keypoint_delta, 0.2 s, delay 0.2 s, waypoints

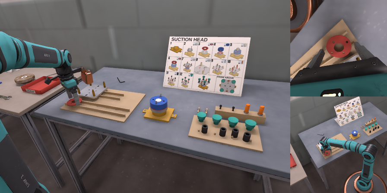R -419 455 794, 0 100 0, -66 0 75, 96. Camera 1315, -4 51 86, 100 8 0

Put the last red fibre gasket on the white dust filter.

R501504499500502501499500501
